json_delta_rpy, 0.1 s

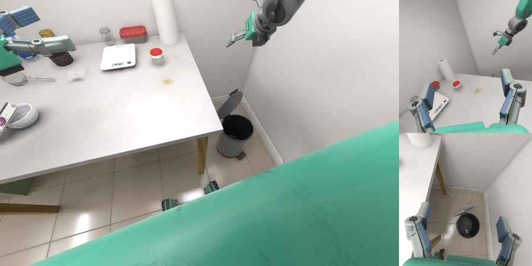R 560 -372 942, 66 -16 -73, -23 -97 0, 116. L 515 144 1076, 53 -84 -7, -84 -52 -13, 116. Base. Camera 106 -27 1198, 48 -17 -86, -34 -94 0

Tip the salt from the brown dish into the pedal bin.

{"right": {"position": {"x": -0.2, "y": 0.3, "z": 0.4}}, "base": {"forward": 8.7, "left": 23.9, "turn_left": 0.8}}
